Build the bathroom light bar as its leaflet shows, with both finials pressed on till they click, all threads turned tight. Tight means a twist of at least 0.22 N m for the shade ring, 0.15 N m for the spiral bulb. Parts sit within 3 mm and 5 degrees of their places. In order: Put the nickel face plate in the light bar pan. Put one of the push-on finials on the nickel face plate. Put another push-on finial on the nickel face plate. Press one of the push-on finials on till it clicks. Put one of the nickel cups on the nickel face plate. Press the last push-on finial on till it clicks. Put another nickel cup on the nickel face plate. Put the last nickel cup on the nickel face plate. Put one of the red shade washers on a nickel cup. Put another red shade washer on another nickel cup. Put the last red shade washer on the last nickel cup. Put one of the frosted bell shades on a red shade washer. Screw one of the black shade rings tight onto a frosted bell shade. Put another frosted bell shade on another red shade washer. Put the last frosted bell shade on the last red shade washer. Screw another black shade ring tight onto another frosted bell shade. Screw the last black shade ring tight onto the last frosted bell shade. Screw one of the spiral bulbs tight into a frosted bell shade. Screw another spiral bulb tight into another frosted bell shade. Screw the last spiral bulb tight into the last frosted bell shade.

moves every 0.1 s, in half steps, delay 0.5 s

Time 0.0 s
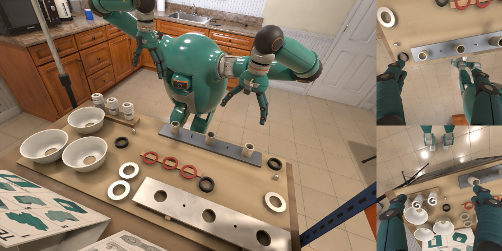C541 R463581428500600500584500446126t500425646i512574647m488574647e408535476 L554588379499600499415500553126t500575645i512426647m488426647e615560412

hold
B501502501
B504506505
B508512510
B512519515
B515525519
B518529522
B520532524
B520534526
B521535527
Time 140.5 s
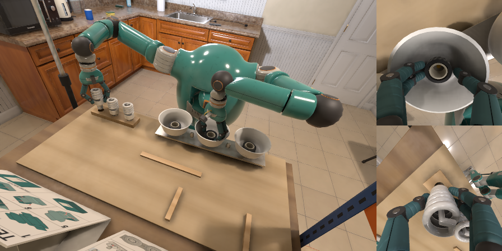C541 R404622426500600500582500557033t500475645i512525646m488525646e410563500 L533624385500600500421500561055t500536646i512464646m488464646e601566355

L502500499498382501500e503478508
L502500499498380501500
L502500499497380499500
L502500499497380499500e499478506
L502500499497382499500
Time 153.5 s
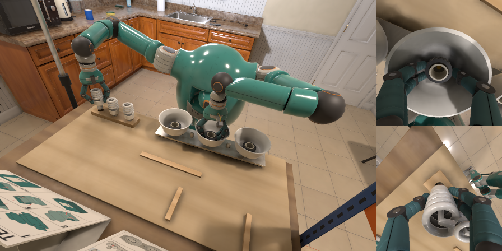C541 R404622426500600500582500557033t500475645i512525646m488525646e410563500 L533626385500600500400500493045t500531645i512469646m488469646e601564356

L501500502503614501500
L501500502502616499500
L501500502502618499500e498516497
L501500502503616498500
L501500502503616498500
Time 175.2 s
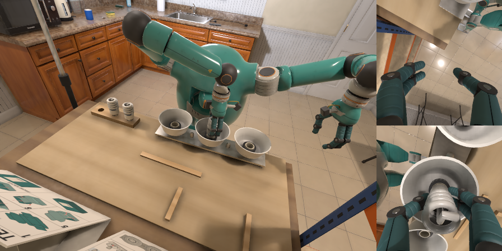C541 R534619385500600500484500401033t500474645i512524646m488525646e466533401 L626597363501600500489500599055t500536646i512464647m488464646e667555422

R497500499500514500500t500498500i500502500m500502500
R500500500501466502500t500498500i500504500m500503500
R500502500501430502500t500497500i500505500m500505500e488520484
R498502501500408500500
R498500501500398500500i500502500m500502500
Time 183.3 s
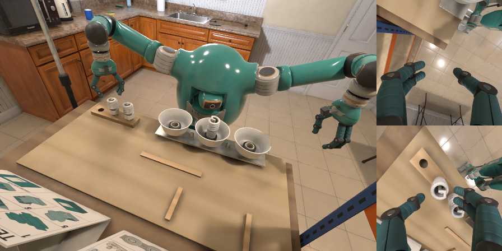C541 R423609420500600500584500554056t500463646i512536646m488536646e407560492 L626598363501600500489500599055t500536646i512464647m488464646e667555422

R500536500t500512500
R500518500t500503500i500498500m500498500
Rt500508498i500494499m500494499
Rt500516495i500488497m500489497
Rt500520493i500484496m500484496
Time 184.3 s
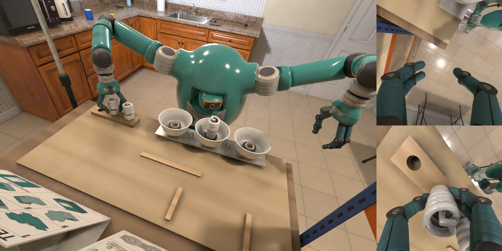C541 R423629419500600500584500555034t500475645i512526646m488526646e407559491 L626598363501600500489500599055t500536646i512464647m488464646e667555422

R500454500
R500424500t500518494i500486496m500485496
R502400499500498500500
R514388496500488500500t500517494m500486496
R531390493502474499500
R558412483503450501500t500516495
R585440473501428502500
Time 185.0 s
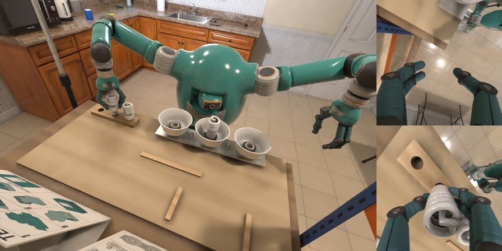C541 R423619419500600500584500555033t500475645i512525647m488525646e407560492 L626598363501600500489500599055t500536646i512464647m488464646e667555422

R601468470500414500500
R608490469500410500500
R608502469500408500500e504478389
R609504468500408500500
R609506468502408499500
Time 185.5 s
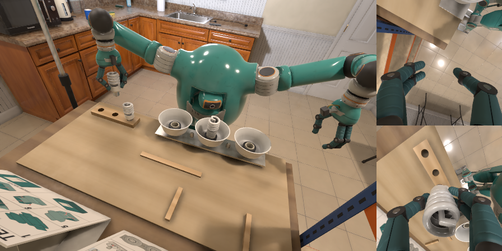C541 R432595416500600500566500575033t500475645i512525647m488525646e405559484 L626598363501600500489500599055t500536646i512464647m488464646e667555422

R607508467501410497500
R607508467501408497500e548488376
R608508469499410498500e558490381
R604512471500412500500e569498384
R594522473500420500500e568512397
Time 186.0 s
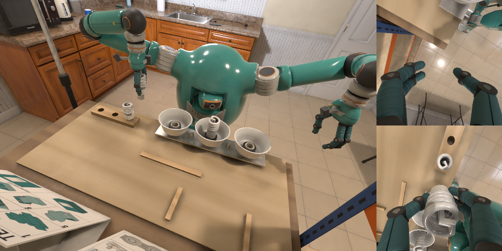C541 R462593408499600500486500599033t500475645i512525647m488525646e404554455 L626598363501600500489500599055t500536646i512464647m488464646e667555422

R558544480499450498500e541522437
R522568494499482498500e508534471
R503566501499496498500e491534489
R498546501e493520497
R500526500e496514500
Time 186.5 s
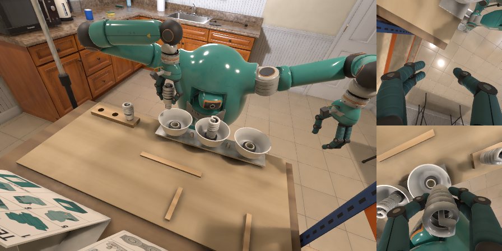C541 R491596399499600501416499554033t500475645i512525647m488525646e419551420 L626598363501600500489500599055t500536646i512464647m488464646e667555422

hold
hold
hold
hold
hold
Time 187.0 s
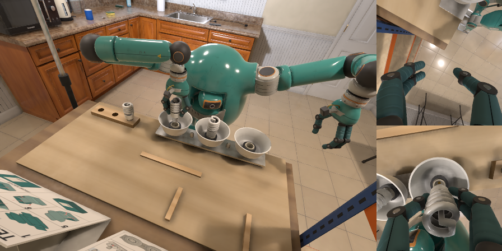C541 R496610397500600500409500541033t500475645i512525647m488525646e423559410 L626598363501600500489500599055t500536646i512464647m488464646e667555422

hold
R499510498
R498520497
R498522497
R499518498
R500518500
R501516502
R500510500
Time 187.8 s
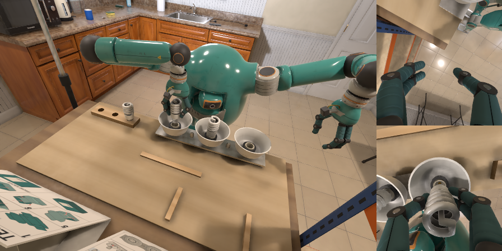C541 R496611397500600500409500541033t500475645i512525647m488525646e423560410 L626598363501600500489500599055t500536646i512464647m488464646e667554422

Ri500488497m500488497
hold
hold
R498502501500524500500t500516495
R497502499500552500500
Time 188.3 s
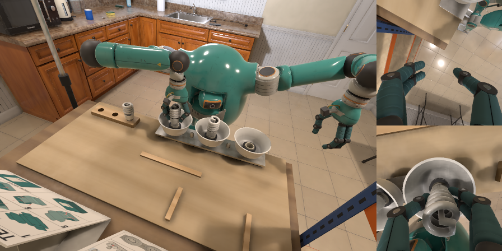C541 R496617397500600500409500541033t500475645i512525646m488525646e423563410 L626598363501600500489500599055t500536646i512464647m488464646e667555422

R497502499500582500500e500484507
R497502499500606500500i500489497
R497502499500616500500e499476510
R497502499500620500500
R497502499500620500500
R498502501500618500500e504478510
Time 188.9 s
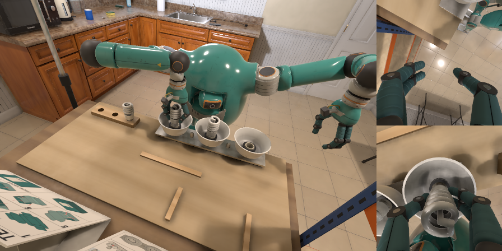C541 R496617397500600500418500557033t500475645i512524646m488525646e423562410 L626598363501600500489500599055t500536646i512464647m488464646e667555422

R498502501500618500500
R498502501500618500500e503474512
R498502501500618500500
R500502500500616500500
R500502500501618502500
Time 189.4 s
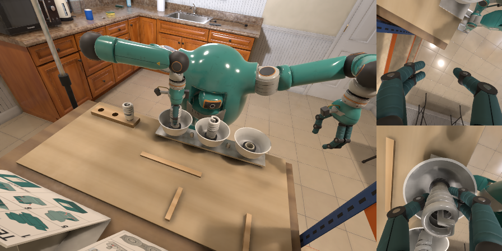C541 R495617397500600500508500600033t500475645i512525646m488525646e423557412 L626598363501600500489500599055t500536646i512464647m488464646e667554422

R500502500501618502500e507476507
R500502500498618501500
R500502500498618501500
R499502498500616500500e510478508
R499502498500618500500
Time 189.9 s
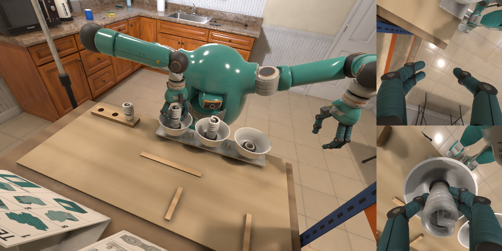C541 R495617397500600500592500539033t500475645i512525646m488525646e423551415 L626598363501600500489500599055t500536646i512464647m488464646e667555422

R499500498500618500500
R499500498500618500500e511476510
R499502498501618502500
R499500498501618502500
R499500498500616500500
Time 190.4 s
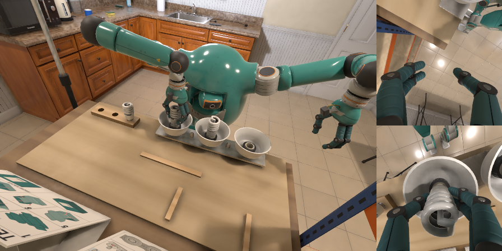C541 R495617397500600500577500436033t500475645i512525646m488525646e425545417 L626598363501600500489500599055t500536646i512464647m488464646e667555422

R499500498500618500500e512474511
R499500498500618500500
R499502498501614502500t500512497i500492498m500492498
R499500498500594500500t500504499i500497499m500497499
R497500499500562500500t500499500i500501500m500501500e508484509
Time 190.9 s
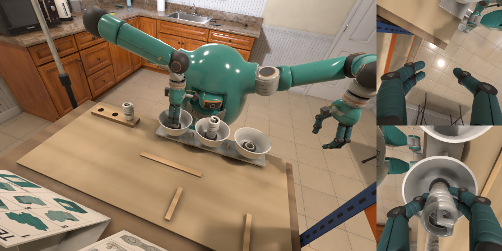C541 R496617397500600500478500402033t500474645i512525646m488525646e427539419 L626598363501600500489500599055t500536646i512464647m488464646e667555422

R497502499500510500500t500498500i500502500m500502500
R500500500500462500500t500498500i500504500m500504500
R500500500500420500500t500497500i500505500m500505500
R498500501500394500500m500503500e490520492
R498500501500382500500m500502500
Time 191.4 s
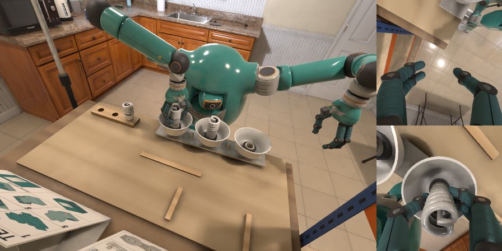C541 R496617397500600500405500468034t500474646i512525646m488525646e430534422 L626598363501600500489500599055t500536646i512464647m488464646e667554422

R499500503500380500500
R500500500500382500500t500499500e490518492
R499500498500382500500
R500500500500382500500
R498502501502380499500e490524492
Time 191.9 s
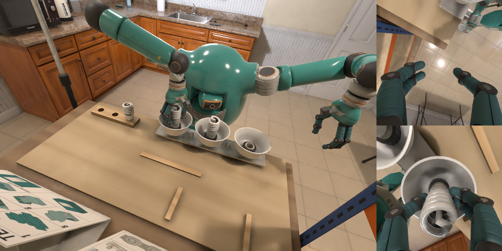C541 R496617397500600500426500433043t500469646i512530646m488530646e429536421 L626598363501600500489500599055t500536646i512464647m488464646e667555422

R499500498502382499500
R499500498500380500500
R500500500500380500500e495518492
R500500500500380500500
R501500497500382500500
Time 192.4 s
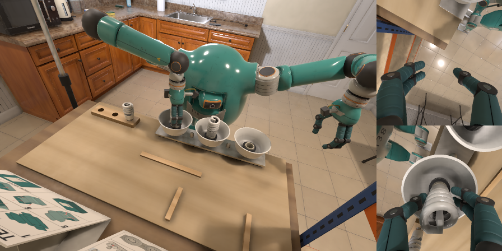C541 R495618397500600500538500408045t500468646i512530646m488530646e425543418 L626598363501600500489500599055t500536646i512464647m488464646e667555422

R501502497502382499500e495520492
R500500500500380500500
R500498500500380500500
R500500500500382500500e501520490
R502502499500380500500
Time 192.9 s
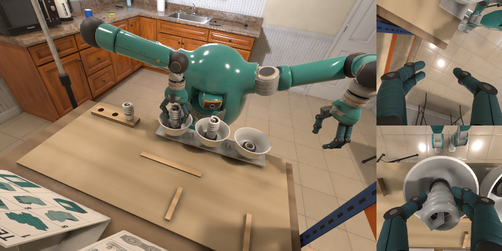C541 R495617397500600500599500483045t500468646i512530646m488530646e424548416 L626597363501600500489500599055t500536646i512464647m488464646e667554423

R502500499500380500500e499518491
R503500501502380499500
R501500502500380500500e499520491
R500500500500382500500t500505500i500496500m500496500
R500500500500380500500i500495500e497522492
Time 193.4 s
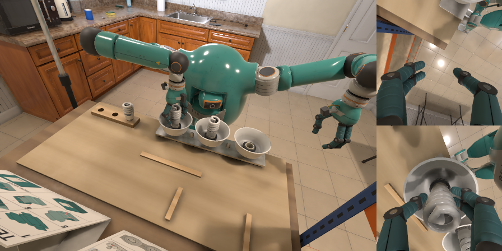C541 R495617397500600500550500587045t500468646i512530646m488530646e423555413 L626597363501600500489500599055t500536646i512464647m488464646e667554423

R502500499500386500500t500506500m500496500
R503500501500406500500t500502499i500499500m500500501e500514493
R501502502502432499500t500507498i500497499m500496499
R498500501500462500500t500514495i500490497m500490497
Rt500515495i500489497m500489497
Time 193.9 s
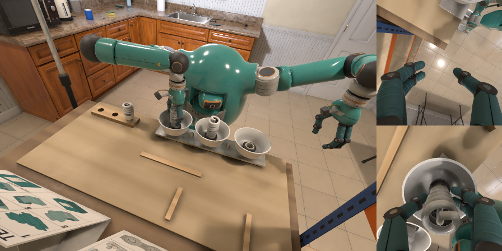C541 R495617397500600500453500588044t500469646i512530646m488530646e423560411 L626597363501600500489500599055t500536646i512464647m488464646e667555422

R500500500500498500500
Rt500516495i500489497m500489497
R498498501500504500500t500514496i500491498m500491498
R500500500500526500500t500513496i500492498m500492498
R500500500500552500500t500514496i500491498m500491498
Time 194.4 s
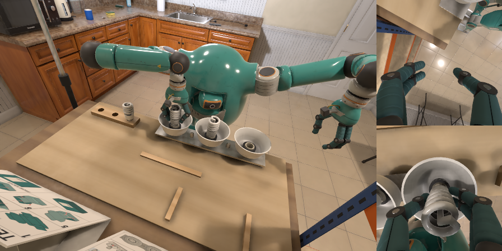C541 R496618397500600500406500533034t500474645i512525646m488526646e423564409 L626598363501600500489500599055t500536646i512464647m488464646e667555422

R498500501500582500500t500513496i500492498e496482509
R498500501500606500500m500491498
R500500500500616500500t500514496i500491498
R500500500500620500500t500513496i500492498e500478507
R500500500500620500500
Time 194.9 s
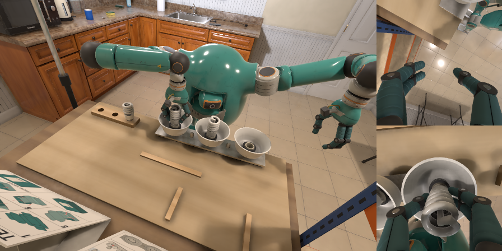C541 R496618397500600500410500544033t500474645i512525646m488526646e423563409 L626598363501600500489500599055t500536646i512464647m488464646e667555422

R500500500500618500500i500491498e502476511
R500500500500618500500
R500500500500618500500
R500500500500620500500t500512497e504478510
R500500500501620502500t500514496i500490497m500490497
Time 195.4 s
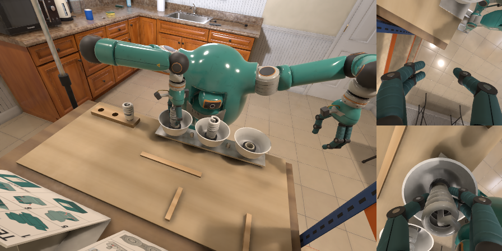C541 R495618396500600500479500598033t500475645i512525646m488526646e423558411 L626598363501600500489500599055t500536646i512464647m488464646e667554422

R500500500501620502500t500515495i500489497m500488497e505476508
R500500500498618501500t500514495i500490497m500490497
R500500500498620501500i500489497m500489497
R499500498500620500500t500516495i500488497m500488497e506478510
R499500498500620500500
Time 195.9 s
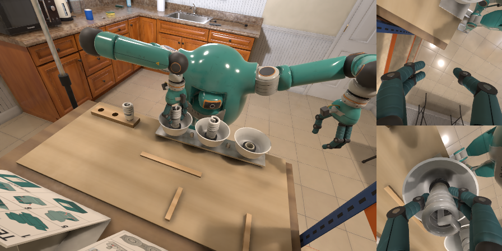C541 R495618397500600500578499563034t500475645i512525646m488526646e423553414 L626598363501600500489500599055t500536646i512464647m488464646e667555422

R499500498500618500500
R499500498500618500500e510478508
R499500498501620502500
R499500498501618502500
R499500498501620502500e511474510
